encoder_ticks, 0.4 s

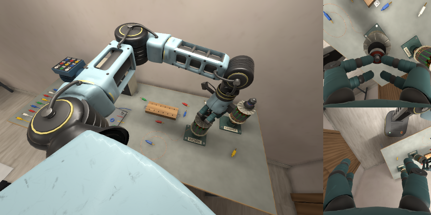R joints 24 145 4 91 -33 115 94, 272 -389 589, 0 0 -100, 0 100 0, 112, tips 19 -66 131, 19 66 131, -19 66 131, -19 -66 131. L joints 96 32 -96 106 -86 86 58, 431 71 225, 0 0 -100, 96 -27 0, 12, tips 19 14 109, 19 -14 109, -19 -14 109, -19 14 109. Torso joints 774. Base. Head 42 54. Camera 107 48 644, 43 39 -81, 67 -74 0
2319,3695,2094,3084,1669,3359,3121,112,19,-66,131,19,66,131,-19,66,131,-19,-66,131,3140,2407,957,3251,1071,3024,2708,12,19,14,109,19,-14,109,-19,-14,109,-19,14,109,774,0,0,2048,2527,2663

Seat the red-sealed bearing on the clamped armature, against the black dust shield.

2315,3696,2095,3081,1669,3358,3120,112,19,-66,131,19,66,131,-19,66,131,-19,-66,131,3131,2404,951,3247,1062,3016,2708,14,19,15,109,19,-15,109,-19,-15,110,-19,15,109,774,0,0,2048,2526,2662
